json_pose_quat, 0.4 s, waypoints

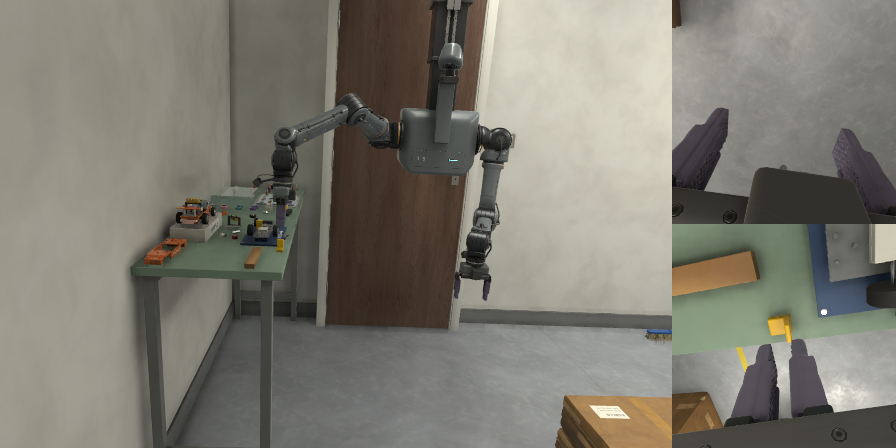R 562 -585 946, 11 0 -99, -99 -8 -11, 15. L 450 107 683, 0 0 -100, 0 -100 0, 94. Base. Camera 2021 -332 1325, -97 -4 -25, -6 100 5
{"right": {"position": [0.562, -0.585, 0.946], "rotation": [0.037, -0.732, 0.679, -0.043], "gripper": 0.015}, "left": {"position": [0.450, 0.107, 0.683], "rotation": [0.001, 1.000, 0.000, 0.000], "gripper": 0.094}, "base": [0.000, 0.000, 0.000]}

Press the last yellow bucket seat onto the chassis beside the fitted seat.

{"right": {"position": [0.562, -0.586, 0.938], "rotation": [0.041, -0.732, 0.679, -0.040]}, "left": {"position": [0.450, 0.108, 0.683], "rotation": [0.000, 1.000, 0.000, 0.000]}}
